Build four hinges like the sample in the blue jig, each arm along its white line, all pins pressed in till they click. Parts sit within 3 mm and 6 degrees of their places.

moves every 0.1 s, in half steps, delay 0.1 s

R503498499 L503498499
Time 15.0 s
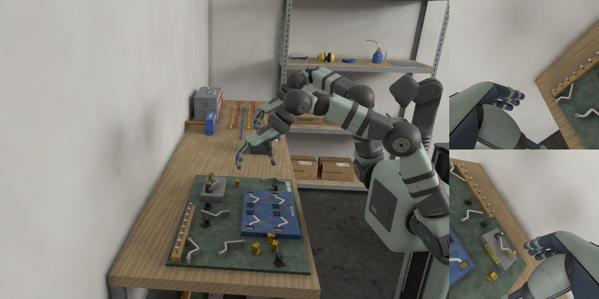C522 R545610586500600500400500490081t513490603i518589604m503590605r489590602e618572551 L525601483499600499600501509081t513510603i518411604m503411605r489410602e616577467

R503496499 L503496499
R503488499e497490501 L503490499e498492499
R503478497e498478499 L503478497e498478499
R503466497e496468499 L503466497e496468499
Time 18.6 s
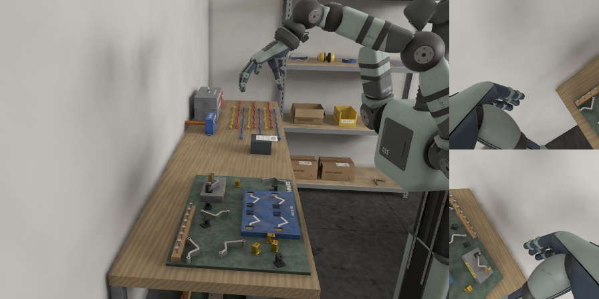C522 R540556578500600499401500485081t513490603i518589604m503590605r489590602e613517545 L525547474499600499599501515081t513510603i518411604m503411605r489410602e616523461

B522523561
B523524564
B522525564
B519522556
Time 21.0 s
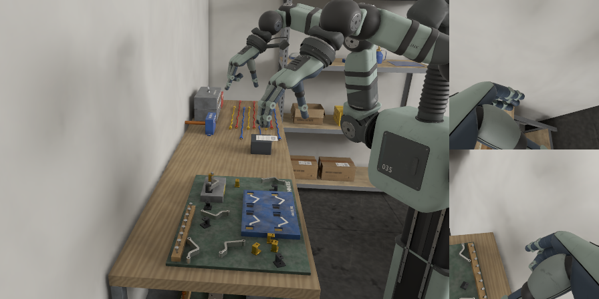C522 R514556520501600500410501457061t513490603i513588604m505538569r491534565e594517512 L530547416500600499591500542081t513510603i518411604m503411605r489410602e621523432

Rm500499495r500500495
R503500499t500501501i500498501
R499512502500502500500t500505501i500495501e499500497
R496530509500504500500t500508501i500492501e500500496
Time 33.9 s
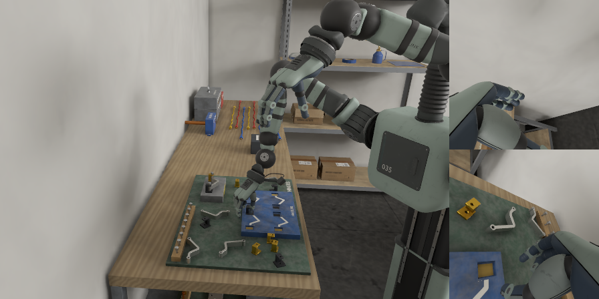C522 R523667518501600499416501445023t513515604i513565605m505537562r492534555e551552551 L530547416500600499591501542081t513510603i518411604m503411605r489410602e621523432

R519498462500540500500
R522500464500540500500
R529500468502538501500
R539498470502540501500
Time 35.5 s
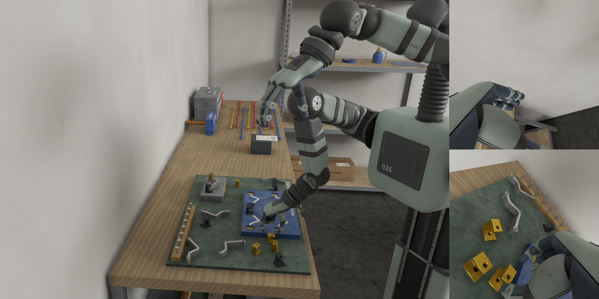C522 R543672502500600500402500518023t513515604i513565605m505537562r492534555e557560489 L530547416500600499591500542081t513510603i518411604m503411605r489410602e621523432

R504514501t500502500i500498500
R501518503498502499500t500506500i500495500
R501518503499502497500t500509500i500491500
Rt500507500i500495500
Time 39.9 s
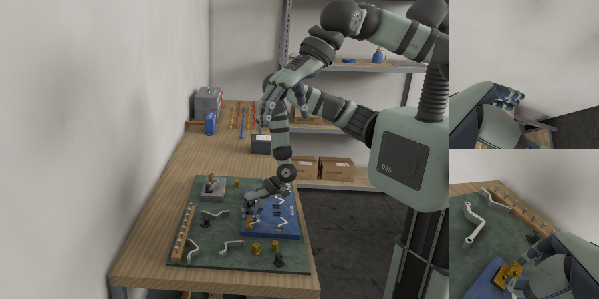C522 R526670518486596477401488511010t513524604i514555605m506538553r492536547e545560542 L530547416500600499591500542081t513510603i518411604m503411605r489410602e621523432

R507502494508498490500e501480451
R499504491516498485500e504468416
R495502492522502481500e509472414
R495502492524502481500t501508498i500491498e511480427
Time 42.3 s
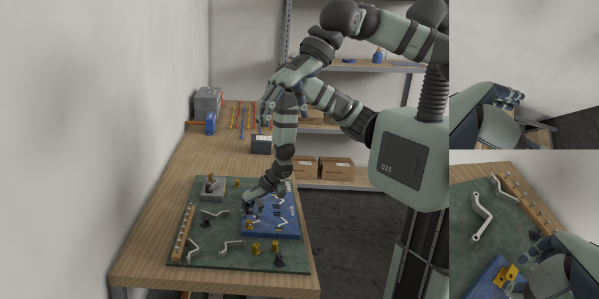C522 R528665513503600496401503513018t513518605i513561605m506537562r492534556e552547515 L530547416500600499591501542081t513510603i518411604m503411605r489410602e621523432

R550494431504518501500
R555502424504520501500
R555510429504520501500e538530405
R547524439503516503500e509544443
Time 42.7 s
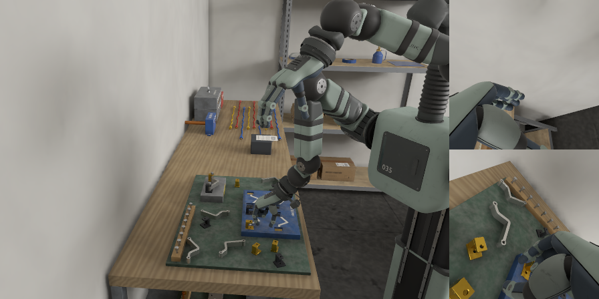C522 R538665499502600499403502524018t513518605i513560605m506537562r492534556e560549495 L530547415500600499591500542081t513510603i518411604m503411605r489410602e621523432

R537532454501512503500e494552466
R520528476500508500500e489540485
R509518488500504500500e489526496
R503508497
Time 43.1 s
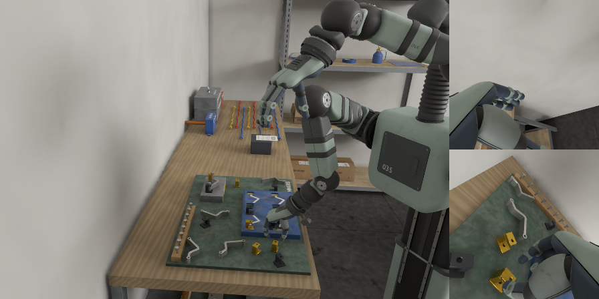C522 R544671490501600500405501532018t513518605i513560605m506537562r492534556e560559485 L530547416500600499591500542081t513510603i518411604m503411605r489410602e621523432

hold
R504498501
hold
R502500501
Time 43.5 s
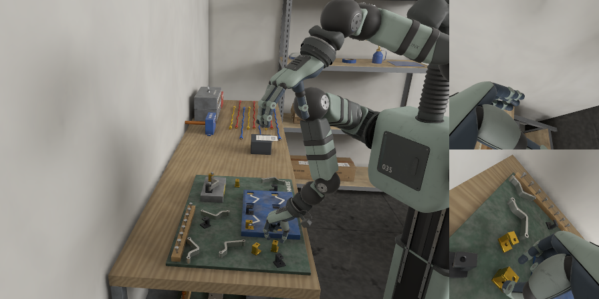C522 R545672490501600500405501532018t513518605i513560605m506537562r492534556e560560485 L530547416500600499591501542081t513510603i518411604m503411605r489410602e621523432

R502506501
R502512501
R500518500e489522502
R500520500500502500500t500503500i500499501e486526503
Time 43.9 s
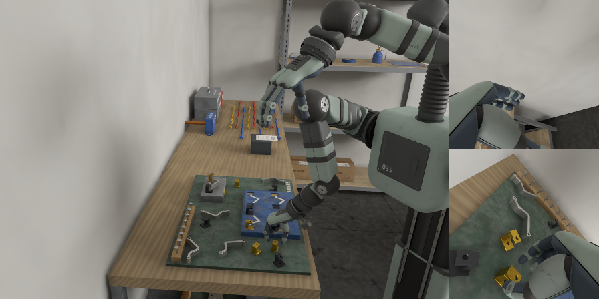C522 R544674490501600500405501532018t513518605i513560605m506537562r492534556e559563485 L530547416500600499591501542081t513510603i518411604m503411605r489410602e621523432

R502516501t500506500i500496501e488522504
R502510501t500510500i500492500e493514502
Rt500505500i500494500
Rt500504500i500494500
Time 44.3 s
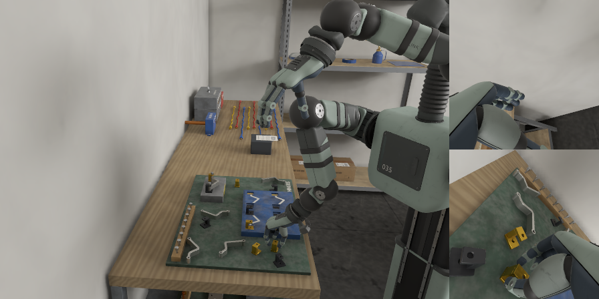C522 R544677490501600500406501533008t513525605i513555606m506537562r492534556e558566485 L530547416500600499591500542081t513510603i518411604m503411605r489410602e621523432

Rt500501499i500498499
Rt500506498i500494498m500500499r500500499
Rt500510497i501491497m500500497r500500497
Rt501511497i502490497
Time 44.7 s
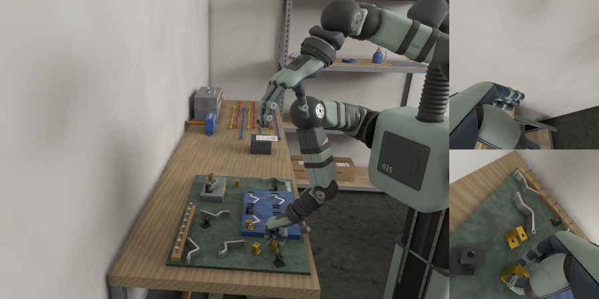C522 R544677490501600500406501533005t513527604i513552605m506537561r492534555e558566485 L530547416500600499591501542081t513510603i518411604m503411605r489410602e621523432

Rm500500497
Rm500500497r500500498
Ri501490497r500500498
Rm500500497r500500498
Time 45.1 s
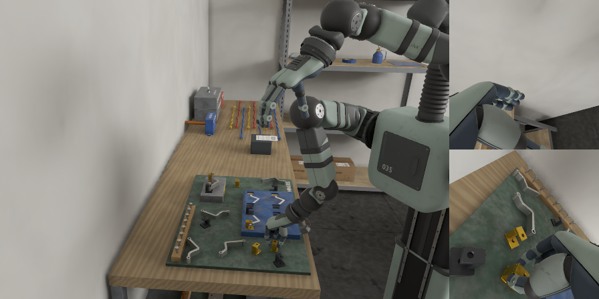C522 R544677490501600500406501533004t513528604i514552605m506537558r492534552e558566485 L530547416500600499591500542081t513510603i518411604m503411605r489410602e621523432

hold
Rm500500498r500500498
Rm500500498
R501500503
Rm500501498r500501498
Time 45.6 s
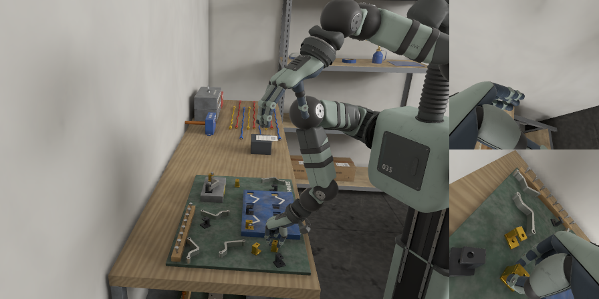C522 R544677490501600500406501533004t513528604i513551605m506537555r492534550e558566485 L530547416500600499591500542081t513510603i518411604m503411605r489410602e621523432

hold
hold
R503484503
R501468509497504501500r500501499
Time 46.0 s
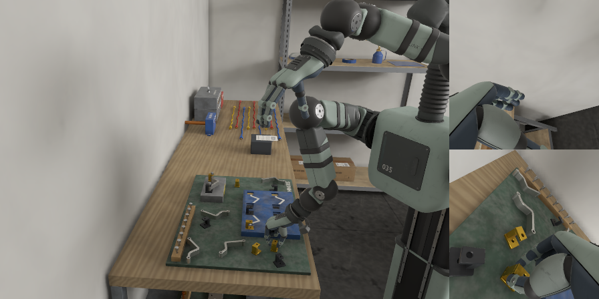C522 R544677491501600500406501533005t513528604i513551605m506538553r492535548e557566485 L530547416500600499591501542081t513510603i518411604m503411605r489410602e621523432

R493464525497512503500
R485470546497522503500
R478480564495530502500
R473488575495534502500
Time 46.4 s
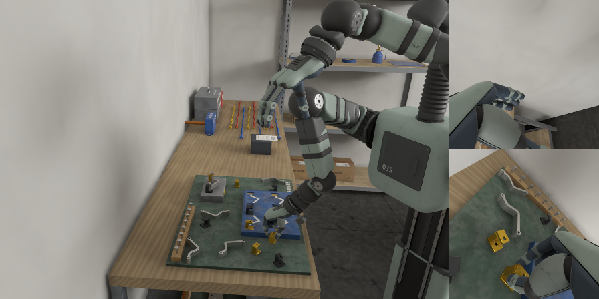C522 R542670498499600498410500544005t513528604i513551605m506538553r492536547e555558493 L530547416500600499591501542081t513510603i518411604m503411605r489410602e621523432

R475492582494536504500
R480494586494538504500
R491496591494538504500
R503496598492538503500
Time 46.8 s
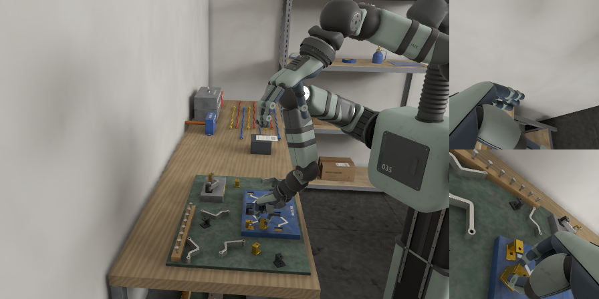C522 R536669516495600494426501567005t513528604i513551605m506538553r492536547e549557506 L529547416500600499591500542081t513510603i518411604m503411605r489410602e621523432

R511498600493538502500
R513498601493536502500
R515498602493536502500e491494608
R516498603491536501500e503492617
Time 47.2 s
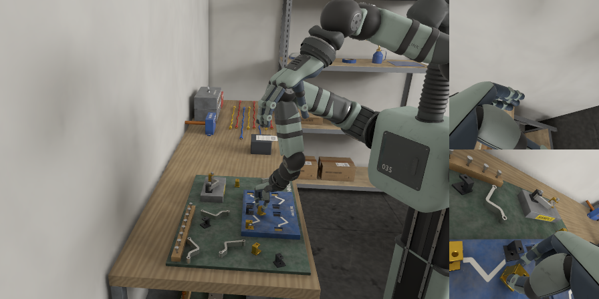C522 R537668538492599490448504585005t513528604i513551605m506538553r492536547e546555527 L530547416500600499591501542081t513510603i518411604m503411605r489410602e621523432

R522500598491538501500e513490612
R532500591491538501500e522492600
R541498582491536501500e528492594
R549498574492536499500
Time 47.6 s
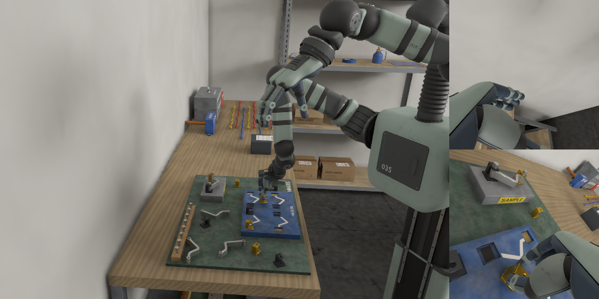C522 R541669557488598486471510595005t513528604i513551605m506538553r492536547e549554545 L530547416500600499591500542081t513510603i518411604m503411605r489410602e621523432

R551498569490536498500
R547500563490532498500
R538502547494524500500
R525504529496516499500
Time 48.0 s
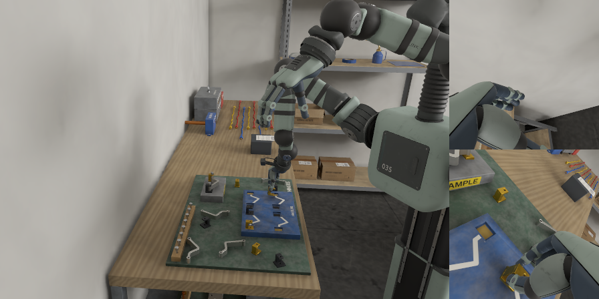C522 R550669572485597483497517598005t513528604i513551605m506538553r492536547e557552564 L530547416500600499591500542081t513510603i518411604m503411605r489410602e621523432

R512502513
hold
hold
hold
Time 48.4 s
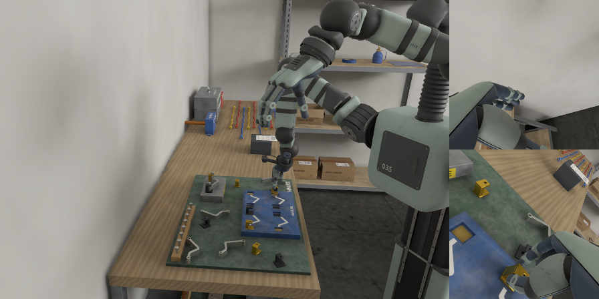C522 R553670576484597482504519598005t513528604i513551605m506538553r492536547e560552567 L529547416500600499591500542081t513510603i518411604m503411605r489410602e621523432

R504500501497502501500
R503504503496504500500
R504506501
R506504500
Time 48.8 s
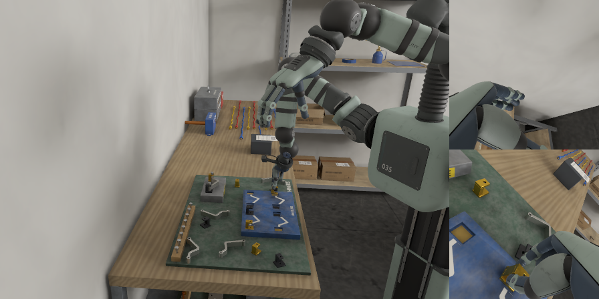C522 R553670577484597480505521598005t513528604i513551605m506538553r492536547e560552569 L530547416500600499591501542081t513510603i518411604m503411605r489410602e621523432

R507502498
R509500499
R509498504
R506500507503500499500
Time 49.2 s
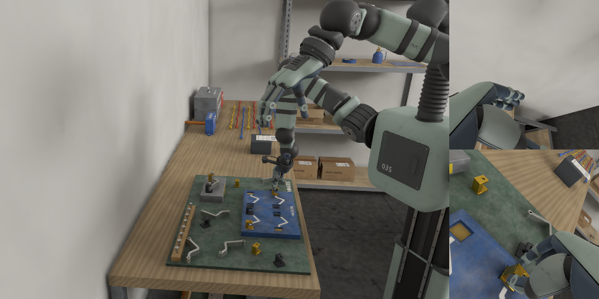C522 R554671577484597480505521598005t513528604i513551605m506538553r492536547e560553569 L530547416500600499591500542081t513510603i518411604m503411605r489410602e621523432

R500502500510500491500
R496504494519500484500
R493504491522500481500
R495504492522500481500t501508498i501493498e456530442
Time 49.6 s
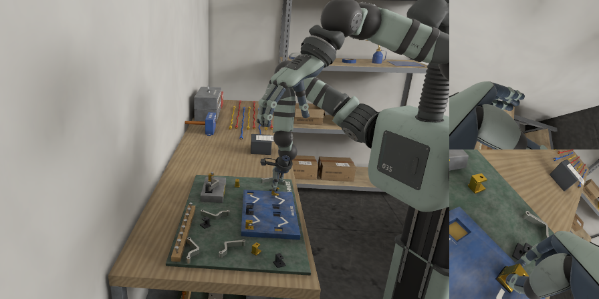C522 R554672577490599487506513599005t513527604i513551605m506538553r492536547e555555564 L530547416500600499591501542081t513510603i518411604m503411605r489410602e621523432

R498502495516500487500t500503499i500498499
R501500496508500495500t500499500i500501500
R503498499
R503498499500500500500t500499500i500501500
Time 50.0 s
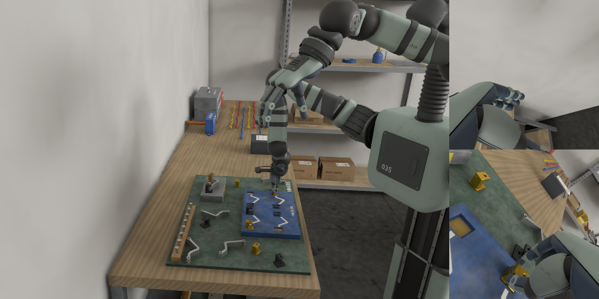C522 R553673576500600499507501600006t513526604i513552605m506538553r492536547e549560555 L529547416500600499591500542081t513510603i518411604m503411605r489410602e621523432

Rt500499500i500501500
Rt500497500i500503500
Rt500495500i500504500m500499502r500499502
Ri500504500m500500505r500498505
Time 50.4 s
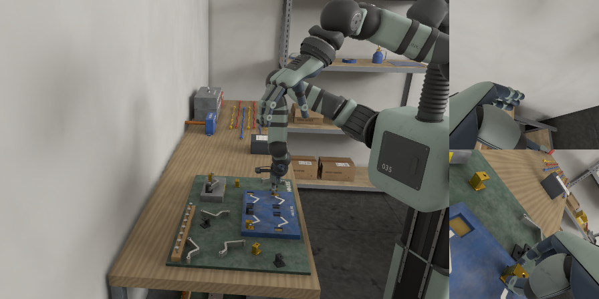C522 R553673576500600499507501600009t513524604i513554605m506538553r492536547e549560554 L530547416500600499591501542081t513510603i518411604m503411605r489410602e621523432

Rm500500505r500498506
R504490501t500498500i500503500m500500505r500499505
R504474501t500497500i500503500m499499504r500500504
R507464509500496500500m499499504
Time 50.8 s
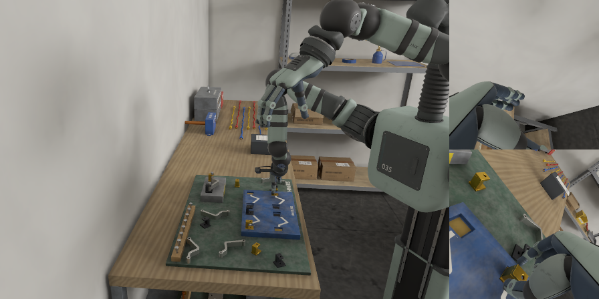C522 R553672576500600499507501600015t513520604i513558605m506538558r492534553e549559554 L530547416500600499591500542081t513510603i518411604m503411605r489410602e621523432

R512460526500488500500
R520478544500482500500r500500501
R524510561502474501500
R522528560502476501500
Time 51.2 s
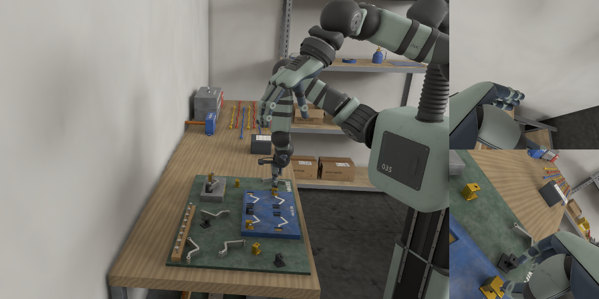C522 R555665581500600499499501600018t513518604i513560605m505536562r492534555e555552559 L530547416500600499591500542081t513510603i518411604m503411605r489410602e621523432

R514528537499486502500
R507520515499492502500
R505508504
hold
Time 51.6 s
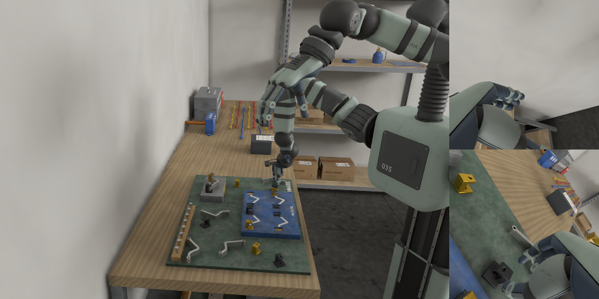C522 R558671591500600499486500599018t513518604i513560605m505536562r492534555e557557568 L529547416500600499591501542081t513510603i518411604m503411605r489410602e621523432

hold
R503498499
hold
hold
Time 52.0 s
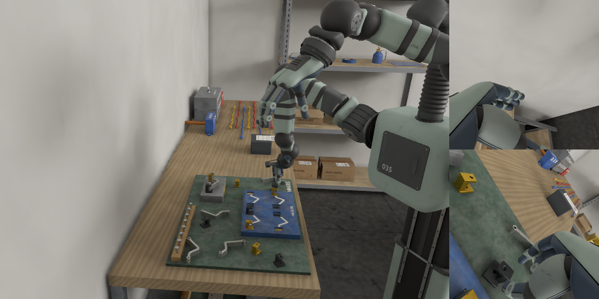C522 R558671591500600500486500599018t513518604i513560605m505536562r492534555e557557568 L530547416500600499591500542081t513510603i518411604m503411605r489410602e621523432

R503502499
R503508499
R503516499500498500500e496522509
R503522499t500502500e496528511
